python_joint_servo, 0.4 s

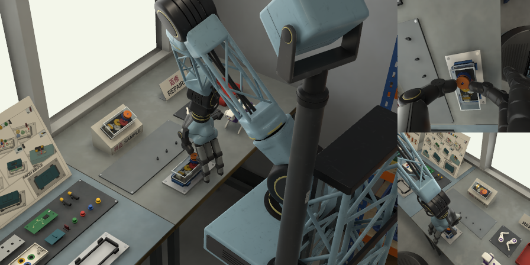R joints -20 37 -40 135 72 27 106, 524 -112 860, 11 2 -99, -99 12 -10, 22, tips 0 -25 158, 30 95 176, 0 20 160, -30 95 176. Torso joints 515. Camera -540 1043 2237, 52 -57 -63, -73 -68 1
arm.servo_j([-0.349, 0.648, -0.704, 2.350, 1.252, 0.469, 1.847])
arm.gripper.move(0.022)
arm.move_thumb(0.000, -0.025, 0.158)
arm.move_index(0.030, 0.095, 0.176)
arm.move_middle(0.000, 0.020, 0.160)
arm.move_ring(-0.030, 0.095, 0.176)
torso.move(0.515)

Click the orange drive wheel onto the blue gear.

arm.servo_j([-0.327, 0.669, -0.676, 2.346, 1.291, 0.459, 1.812])
arm.gripper.move(0.008)
arm.move_thumb(0.000, -0.015, 0.153)
arm.move_index(0.030, 0.095, 0.177)
arm.move_middle(0.000, 0.006, 0.153)
torso.move(0.514)
